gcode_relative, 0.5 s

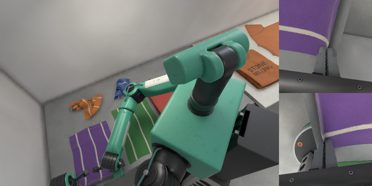R 299 271 28, 1 0 -100, 84 -54 1, 2. L 426 454 30, 0 1 -100, -84 54 0, 2. Base. Camera 51 301 957, 37 -46 -80, -85 -53 -9

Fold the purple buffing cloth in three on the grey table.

T1 G91 G1 X-2.7 Y0.3 Z-0.2 A0.0 B0.0 C0.0 S1.7
T2 G91 G1 X-1.8 Y0.1 Z-0.2 A0.0 B0.0 C0.0 S0.9
